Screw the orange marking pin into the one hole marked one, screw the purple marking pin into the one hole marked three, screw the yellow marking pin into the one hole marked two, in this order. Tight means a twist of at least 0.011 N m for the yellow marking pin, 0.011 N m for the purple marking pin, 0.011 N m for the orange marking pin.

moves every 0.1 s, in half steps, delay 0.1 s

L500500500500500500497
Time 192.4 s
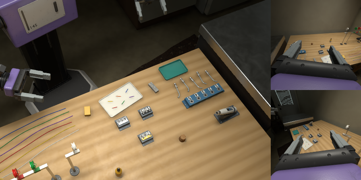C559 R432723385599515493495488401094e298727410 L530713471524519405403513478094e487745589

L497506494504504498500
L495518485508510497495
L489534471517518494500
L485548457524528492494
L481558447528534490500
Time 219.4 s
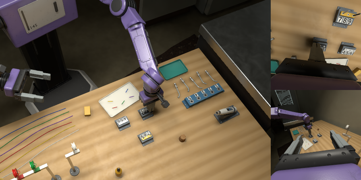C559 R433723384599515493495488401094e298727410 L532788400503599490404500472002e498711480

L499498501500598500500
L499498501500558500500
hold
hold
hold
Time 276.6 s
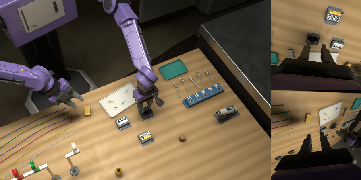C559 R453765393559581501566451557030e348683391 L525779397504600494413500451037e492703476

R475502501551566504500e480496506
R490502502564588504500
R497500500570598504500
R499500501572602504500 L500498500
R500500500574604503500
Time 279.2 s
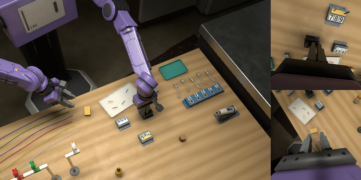C559 R449765394558582503505500400030e346676396 L525787396503600494413500451008e491711474

L500500500500500500492
hold
hold
hold
L500500500500508500500
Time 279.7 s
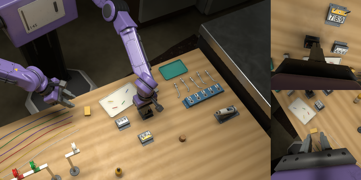C559 R449765394558582503505500400030e346676396 L525788396503600494413500451001e490711474

L500500500500540500500
L500500500500578500500
L500500500500608500500
L499500501500616500500
L500500500500588500500
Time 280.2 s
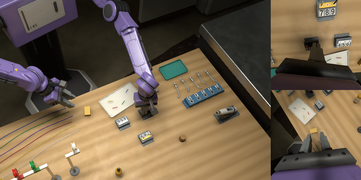C559 R449765394558582503505500400030e346676396 L525788396501600494401500490001e491712474

L500500500500552500500
hold
hold
hold
hold
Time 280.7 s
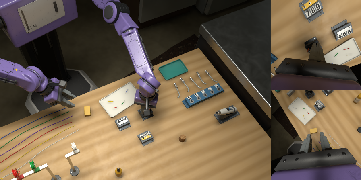C559 R449765394558582503505500400030e346676396 L525788396499600494402500521002e491715474

L500498500500456500510e497484503
L500500500499414499507
L500500500499380499500
L500500500499366499500
L500498500500362500500
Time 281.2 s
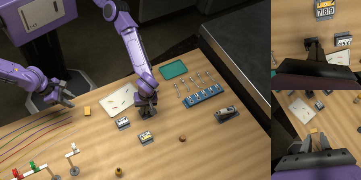C559 R449765394558582503505500400030e346675396 L525788396502600493403500477007e491712474

L499500501499360501500
L501498501500358500500e477508487
Re500500503 L501500501500372500500
L500498500500448500500
L500498500500534500493
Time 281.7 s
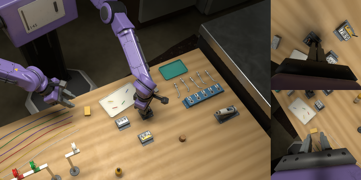C559 R449765394558582503505500400030e346675396 L525788396506600497461500408007e488713472

L499500501500602500500
L500500500500634500500
L500500500500646500500
L500500500500650500500
L500500500500652500500
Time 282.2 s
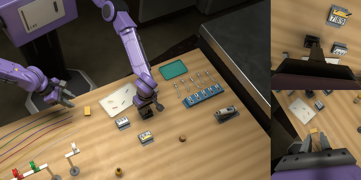C559 R449765394558582503505500400030e347675396 L525788396502600494406500465002e491712474

L499500501500638500500
L500500500500560500500
L500500500500472500510e496490502
Re500500500 L500500500499400499507
L500500500499366499500
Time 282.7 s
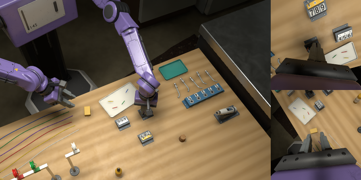C559 R449765394558582503505500400030e347675396 L525788396500600493400500503008e491713474

L500500500500354500500
L500498500500350500500
L500498500500348500500e477506487
L500500503499362499500
L500500500499440499500
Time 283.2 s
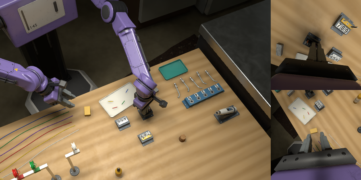C559 R449765394558582503505500400030e347675396 L525788396506600497451500413007e488712472

L500500500500528500493
L500500500500600500500
L500500500500634500500
L500500500500648500500
L500500500500650500500
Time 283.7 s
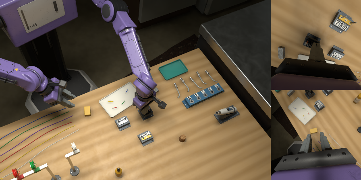C559 R449765394558582503505500400030e347674396 L525788396504600494415500447001e490711474

L500500500500652500500
L500500500500636500500
L500500500500560500500e496508499
L500500500500470500510
L500500500500400500507
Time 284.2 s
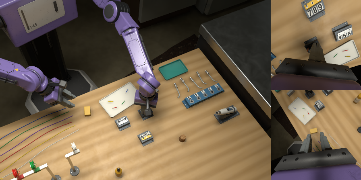C559 R449765394558582503505500400030e347675396 L525788396499600493401500514004e492713474

L500498500500366500500
L500498500499354499500
L500500500499350499500
L500500500500348500500
L501498501500364500500
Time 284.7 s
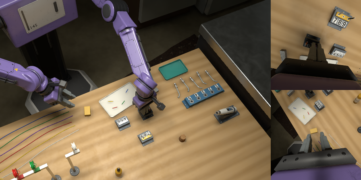C559 R449765394558582503505500400030e346675396 L525788396505600495428500431007e490711473

L499500501500440500500
L499500501500530500493e501490501
L500500500500600500500
L500500500500634500500
L500500500500646500500
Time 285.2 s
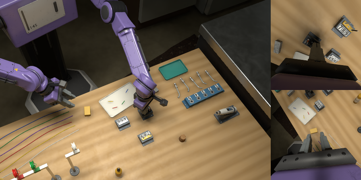C559 R449765394558582503505500400030e346675396 L525788396505600496435500424002e489712472

L500500500500650500500
L500500500500652500500
L500500500500636500500
L500500500499560499500
L500500500499470499510
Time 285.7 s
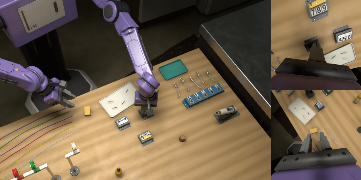C559 R449765394558582503505500400030e346675396 L525788396499600494401500512002e491713474

L500500500499400501507e496482499
L500500500499366501500
L500500500500354500500
L500500500500350500500
L500498500500348500500
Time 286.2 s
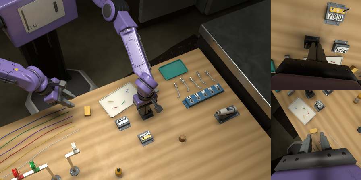C559 R449765394558582503505500400030e346675396 L525788396504600495421500439007e490711473

L501498501500364500500
L499500501500440500500
L500500500500530500493
L500500500500600500500e507486507
L500500500500634500500
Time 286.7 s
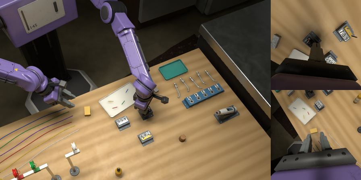C559 R449765394558582503505500400030e346675396 L525788396506600496449500414002e488712472

L499500501500646500500
L499500501500650500500
L499500501500652500500
L499500501500636500500
L499500501500560500500
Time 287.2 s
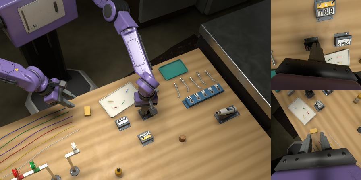C559 R449765394558582503505500400030e346675396 L525788396500600493400500496002e491711474

L500500500500470500510
L500500500500400500507
L500500500500366500500
L500498500500354500500
L500500500500350500500e480494490
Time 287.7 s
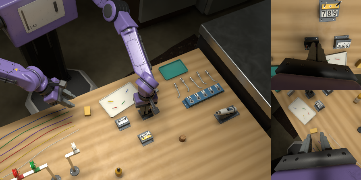C559 R449765394558582503505500400030e346675396 L525788396502600494406500465007e491712474

L500500500500350500500
L501498501499364499500
L500498500499436499500
L501500501500522500493
L500500500500590500500
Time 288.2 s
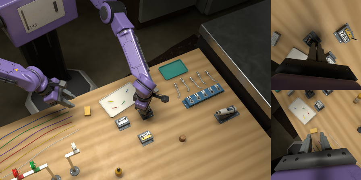C559 R449765394558582503505500400030e347675396 L525788396506600497460500408007e488712472

L500500500500624500500
L500500500500636500500
L500500500500640500500
L500500500500642500500
L499500501500634500500
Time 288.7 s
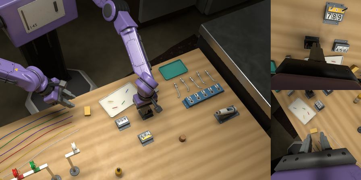C559 R449765394558582503505500400030e347675396 L525788396502600494405500468002e491711474

L499500501499598499500
L499500501500556500500
L499500501500524500500
hold
hold
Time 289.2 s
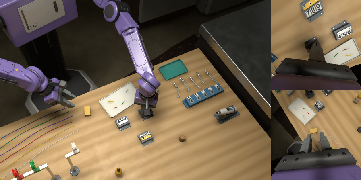C559 R449765394558582503505500400030e347675396 L525788396499600493402500520002e492713474

hold
L500500500500458500510
L500500500500414500507e496486499
L500498500500380500500
L500498500500366500500
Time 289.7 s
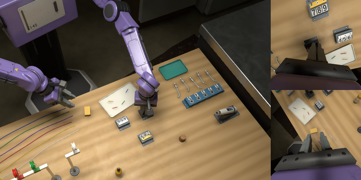C559 R449765394558582503505500400030e347675396 L525788396500600493400500495007e492713474

L500498500500362500500
L500500500500360500500e480498490
L501500501499358499500
L501500501499372499500
L500500500500448500500
